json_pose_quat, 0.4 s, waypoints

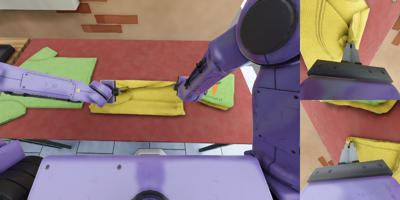R 507 -157 38, 68 -1 -73, -73 2 -68, 4. L 453 178 62, 60 0 -80, 80 -2 60, 4. Base. Head 0 62. Camera 115 0 588, 47 0 -88, 0 -100 0
{"right": {"position": [0.507, -0.157, 0.038], "rotation": [0.259, -0.651, 0.664, -0.262], "gripper": 0.004}, "left": {"position": [0.453, 0.178, 0.062], "rotation": [0.225, 0.677, 0.664, 0.226], "gripper": 0.004}, "base": [0.000, 0.000, 0.000], "head": [0.001, 1.081]}

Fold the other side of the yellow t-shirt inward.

{"right": {"position": [0.500, -0.157, 0.029], "rotation": [0.294, -0.636, 0.649, -0.297]}, "left": {"position": [0.432, 0.178, 0.041], "rotation": [0.269, 0.660, 0.649, 0.267]}, "base": [0.000, 0.000, 0.001], "head": [-0.001, 1.081]}
